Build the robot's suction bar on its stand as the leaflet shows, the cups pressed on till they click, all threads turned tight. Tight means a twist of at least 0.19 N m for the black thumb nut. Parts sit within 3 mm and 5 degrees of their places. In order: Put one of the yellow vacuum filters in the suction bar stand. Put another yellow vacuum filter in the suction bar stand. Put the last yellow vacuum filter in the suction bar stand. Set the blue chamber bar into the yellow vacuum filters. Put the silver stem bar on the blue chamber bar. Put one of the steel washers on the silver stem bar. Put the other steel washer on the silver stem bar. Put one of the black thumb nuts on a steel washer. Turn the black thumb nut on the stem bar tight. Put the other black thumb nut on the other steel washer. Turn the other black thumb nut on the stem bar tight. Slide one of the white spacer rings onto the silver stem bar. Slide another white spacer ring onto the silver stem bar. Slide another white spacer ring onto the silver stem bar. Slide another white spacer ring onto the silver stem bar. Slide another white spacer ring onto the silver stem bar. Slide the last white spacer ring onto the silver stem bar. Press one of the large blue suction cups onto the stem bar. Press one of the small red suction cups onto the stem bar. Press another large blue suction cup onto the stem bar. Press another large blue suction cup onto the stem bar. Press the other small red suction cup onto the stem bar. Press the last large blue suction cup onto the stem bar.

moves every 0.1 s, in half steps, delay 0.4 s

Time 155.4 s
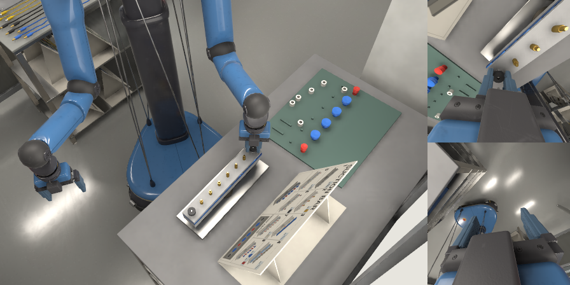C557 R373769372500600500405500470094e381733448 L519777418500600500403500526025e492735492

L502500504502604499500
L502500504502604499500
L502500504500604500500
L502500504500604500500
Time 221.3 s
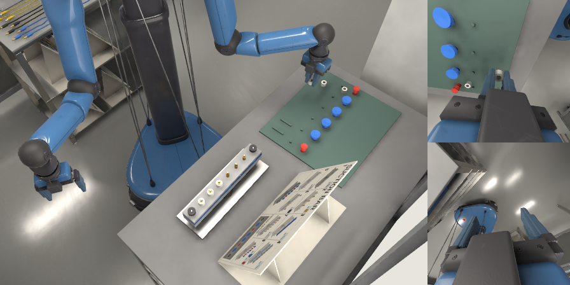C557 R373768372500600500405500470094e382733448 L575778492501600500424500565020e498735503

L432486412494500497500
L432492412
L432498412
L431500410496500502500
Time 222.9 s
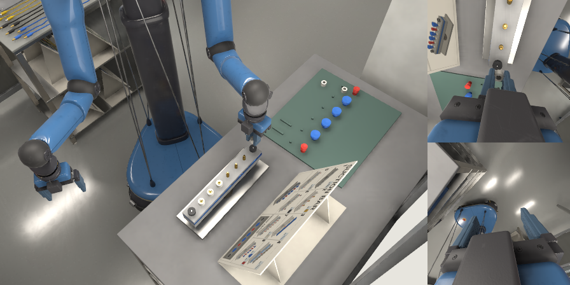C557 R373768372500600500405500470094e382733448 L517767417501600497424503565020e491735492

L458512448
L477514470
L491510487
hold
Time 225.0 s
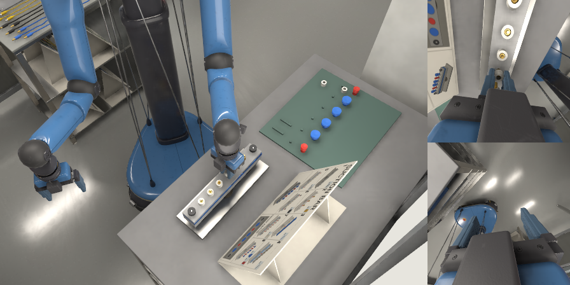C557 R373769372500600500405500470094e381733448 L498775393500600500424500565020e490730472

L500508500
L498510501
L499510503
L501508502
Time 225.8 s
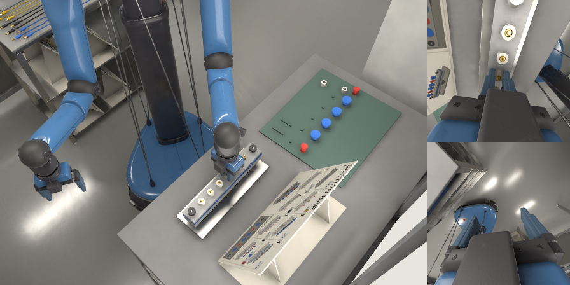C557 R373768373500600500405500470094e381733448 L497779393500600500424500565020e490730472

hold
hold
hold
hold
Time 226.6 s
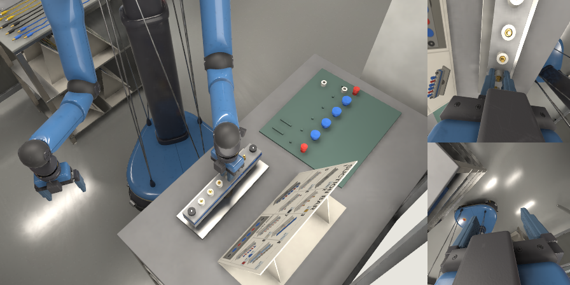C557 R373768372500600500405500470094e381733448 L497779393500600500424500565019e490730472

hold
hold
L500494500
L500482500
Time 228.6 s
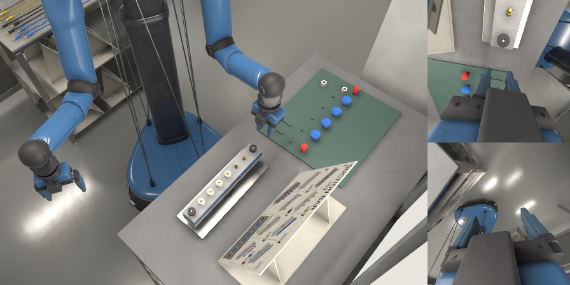C557 R373769372500600500405500470094e381733448 L533771436499600499424500565033e490736499

L569500581
L569500581
L570502583
L570502583
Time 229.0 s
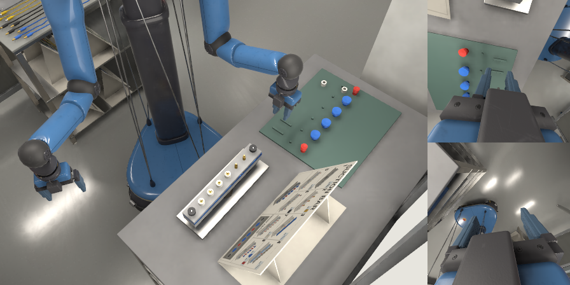C557 R373769372500600500405500470094e381733448 L546771451499600499424500565033e489736502

L570502583
L571504580
L569508581
L570512583
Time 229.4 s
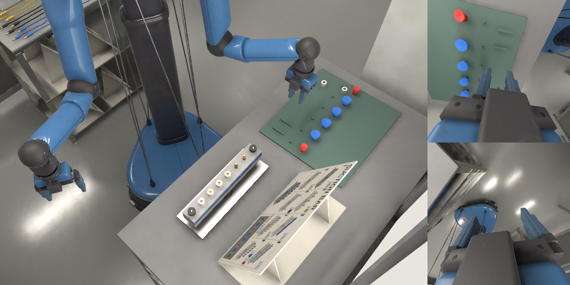C557 R373769372500600500405500470094e381733448 L561771469499600499424500565033e491736502

L569516581
L568526579
L563536573
L553548560
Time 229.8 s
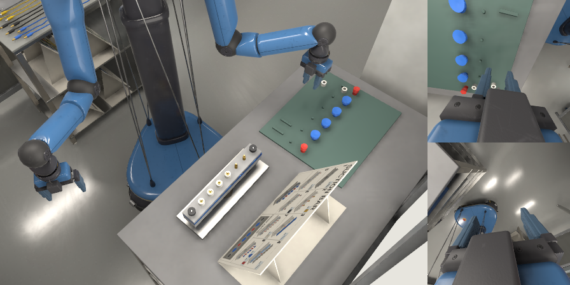C557 R373769372500600500405500470094e381733448 L577773489499600499424500565033e501735502

L539554542
L522546524
L509530509
L503514501
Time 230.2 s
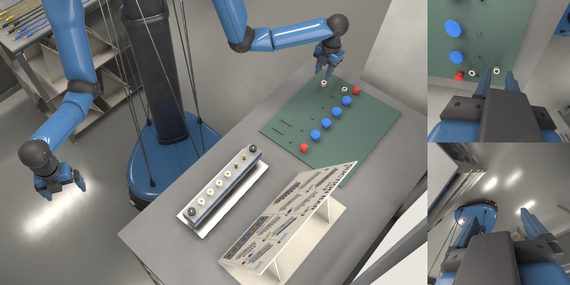C557 R373768372500600500405500470094e381733448 L590781505499600499424500565033e511733504

L500504500
hold
hold
L500512500
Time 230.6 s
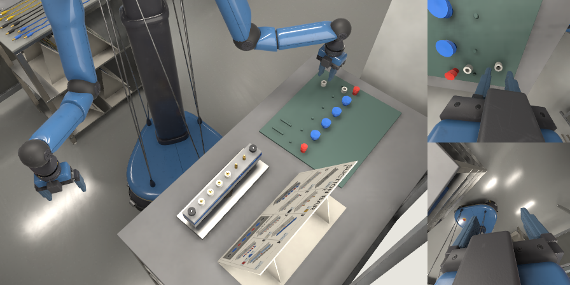C557 R373768372500600500405500470094e381733448 L593788508500600499424500565033e513732505

L500524500
L500534500
L501536502
L500532500
L500524500
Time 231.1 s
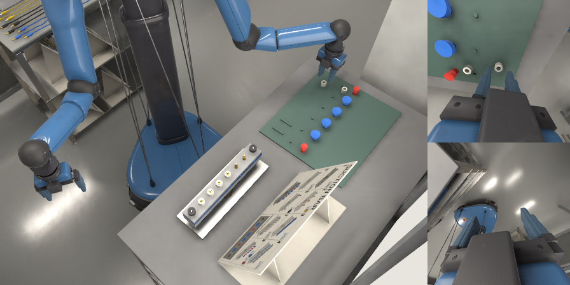C557 R373769372500600500405500470094e381733448 L593789508500600500424500565033e513732505

L500512500
hold
L500500500
L498500501500500500482
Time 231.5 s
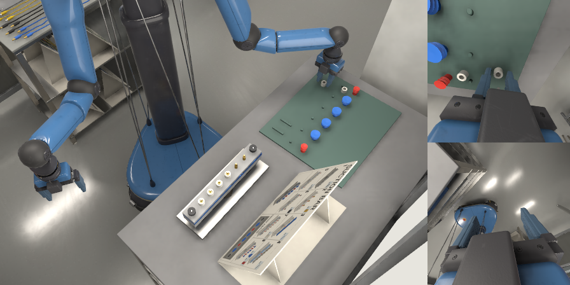C557 R373769372500600500405500470094e381733448 L593797508500600500424500565033e514732505

hold
hold
hold
hold
hold
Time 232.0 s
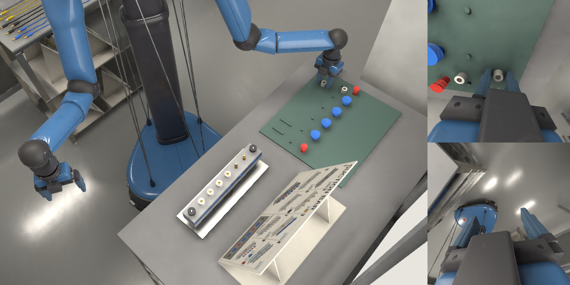C557 R373769372500600500405500470094e381733448 L593798508500600500424500565033e514732505

L500500500500500500495
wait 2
L500480500
L499460498
L493436492
L487418484
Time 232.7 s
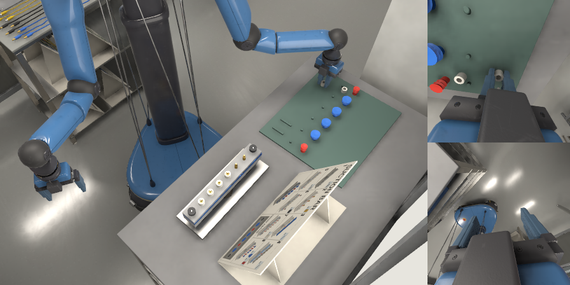C557 R373769372500600500405500470094e381733448 L593799508500600500424500565020e514732505

L473414467
L459422450
L447438436
L440452428
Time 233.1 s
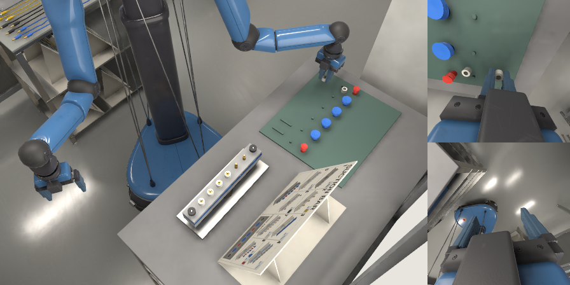C557 R373768372500600500405500470094e381733448 L592788507500600500424500565020e512732505

L435466422499500498500
L435476419498500496500
L434484417497500495500
L432490417
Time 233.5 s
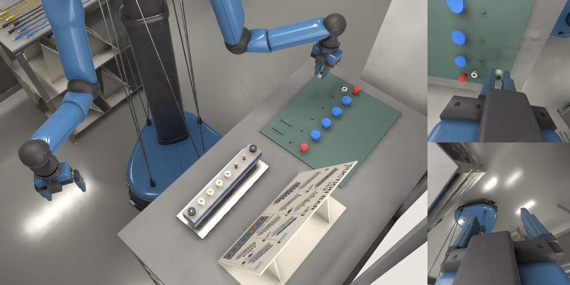C557 R373769372500600500405500470094e381733448 L583772495501600500424500565020e506734502

L432496417497500499500
L432500417496500500500
L432500417
L430500417
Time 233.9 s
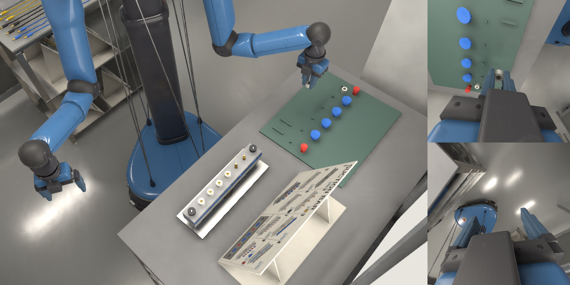C557 R373769372500600500405500470094e382733448 L568767478504600500424504565020e496736501

L431500415496500502500
L431502415
L430502417497500504500
L430502417
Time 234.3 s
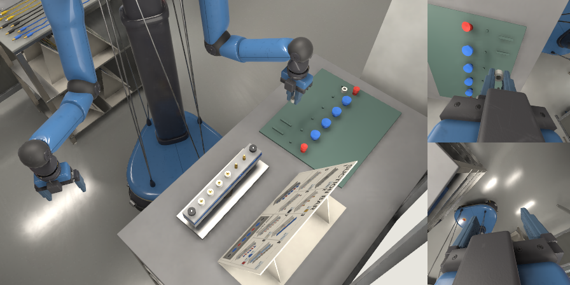C557 R373769372500600500405500470094e382733448 L553767460505600498424505565020e489736503

L431500415497500504500
L431500415
L429500416499500503500
L429500416
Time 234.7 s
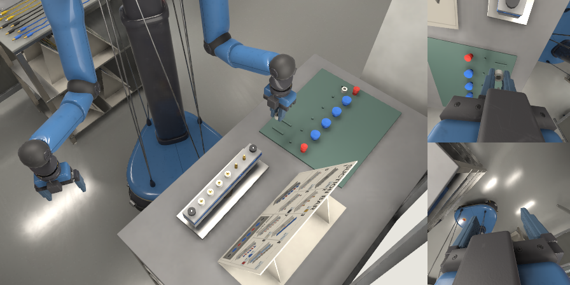C557 R373769372500600500405500470094e382733448 L538767442504600497424505565020e488736502

L432500417502500504500
L433502418503500505500
L436504424504500503500
L442508431504500503500
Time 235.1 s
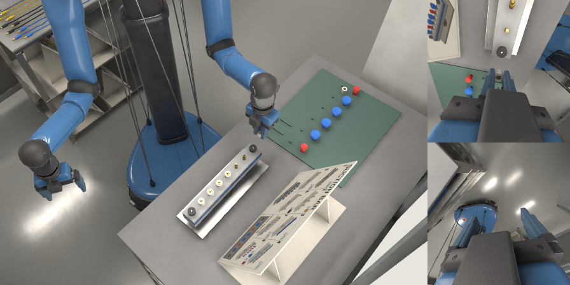C557 R373769372500600500405500470094e382733448 L521767421503600497424504565020e491735493

L458512452
L477514474
L491508487
L498502496
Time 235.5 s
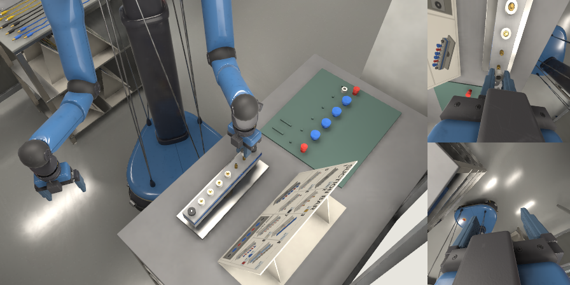C557 R373769372500600500405500470094e381733448 L507768405501600500424500565020e492733480

hold
hold
hold
L500504500
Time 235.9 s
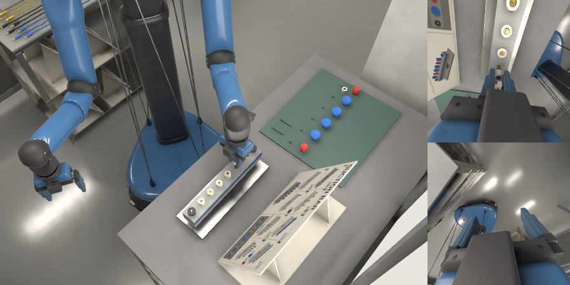C557 R373769372500600500405500470094e381733448 L504770401500600500424500565020e492732477

L500506500
L498508501
L499510503
L501510502
L500508500
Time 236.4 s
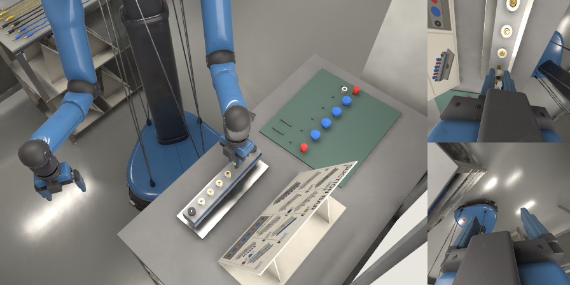C557 R373769372500600500405500470094e381733448 L504771401500600500424500565020e491732478

L500508500
L500510500
L500510500
L500510500
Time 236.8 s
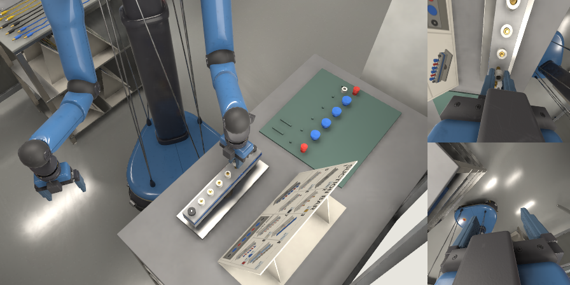C557 R373769372500600500405500470094e381733448 L504773401500600500424500565020e491732478

L500508500
L500508500
L500508500
L500510500
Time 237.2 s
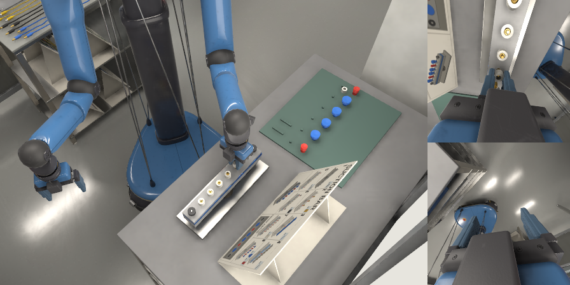C557 R373769372500600500405500470094e381733448 L504775401500600500424500565020e491732479

L500510500
L500510500
L500508500
L500508500
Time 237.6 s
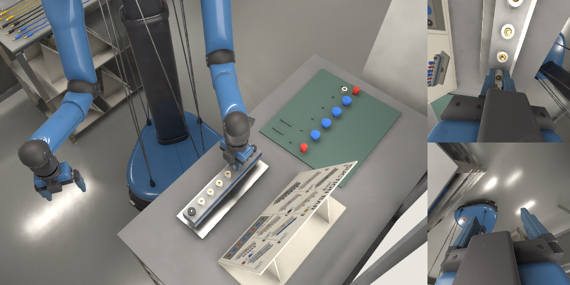C557 R373769372500600500405500470094e381733448 L504777401500600500424500565020e491732479

L501512502
L500500500
hold
hold
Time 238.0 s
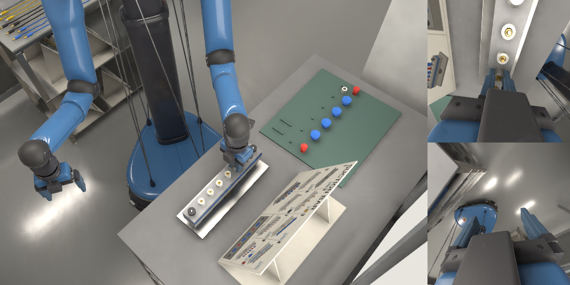C557 R373768372500600500405500470094e382733448 L504779401500600500424500565020e491733479

hold
hold
hold
L500500500500500500513
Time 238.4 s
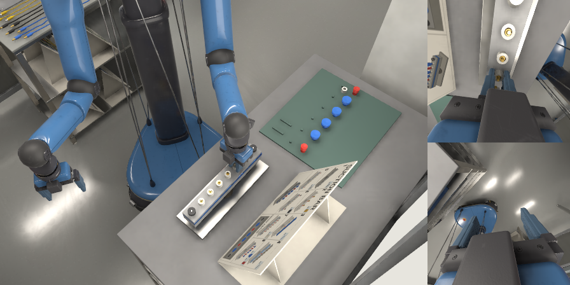C557 R373769372500600500405500470094e381733448 L504779401500600500424500565020e491733479

hold
hold
hold
L501498502
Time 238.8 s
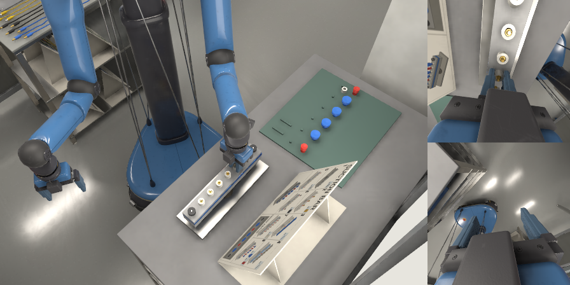C557 R373769372500600500405500470094e382733448 L504779401500600500424500565020e491733479

L501486502
L501472502
L510470510
L524474523500498500500
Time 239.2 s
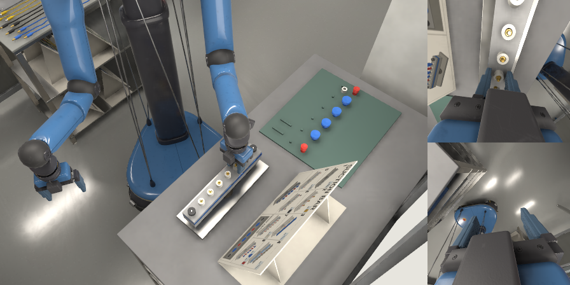C557 R373769372500600500405500470094e381733448 L504779401500600500424500565033e491733479

L545480541500494500500
L564484559500492500500
L574490569502490499500
L577494570502488499500
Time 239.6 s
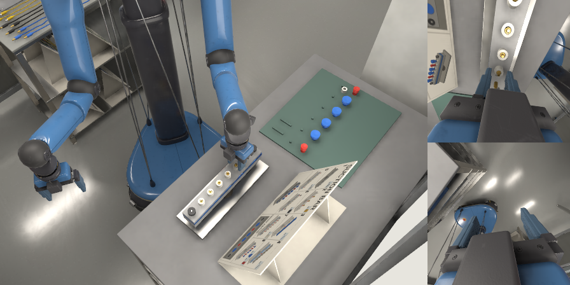C557 R373769372500600500405500470094e381733448 L506774403500600500424500565033e492733480

L577498570500488500500
L578500572500490500500
L576500572502490499500
L578500572502490499500
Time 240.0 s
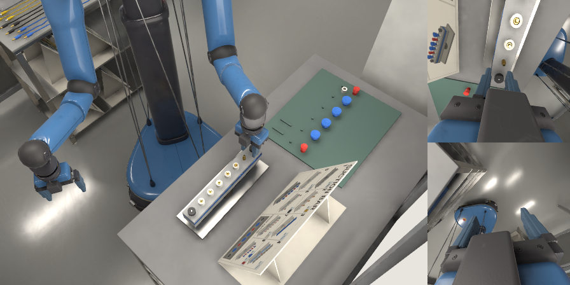C557 R373769372500600500405500470094e381733448 L518771414500600500420500560033e493734487

L578500572502488499500
L578500572502488499500
L579500571502490499500
L579500571501490497500
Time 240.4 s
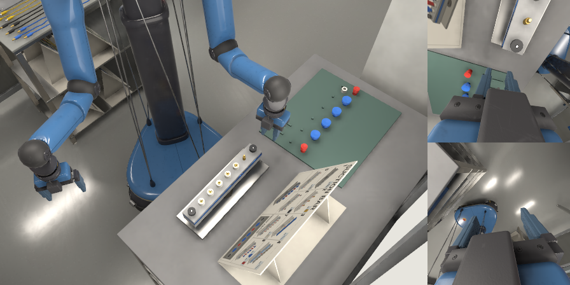C557 R373769372500600500405500470094e381733448 L535770429499600500415500553033e494735494

L579500571501488497500
L578500572502488499500
L579500571502490499500
L579500571502490499500
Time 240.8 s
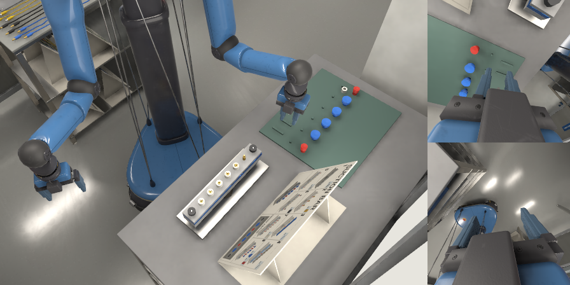C557 R373769372500600500405500470094e381733448 L554770447499600500411499545033e497735496

L579500571500488500500
L579500571500488500500
L579500571501490497500
L579502571501490497500
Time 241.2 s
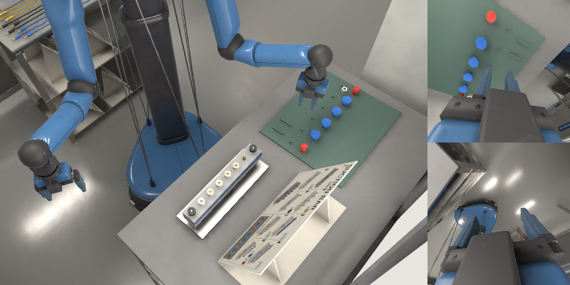C557 R373769372500600500405500470094e381733448 L571770462499600500407500538033e504734496

L579506571502488499500
L579512571502488499500
L576526568502490499500
L568540563502490499500
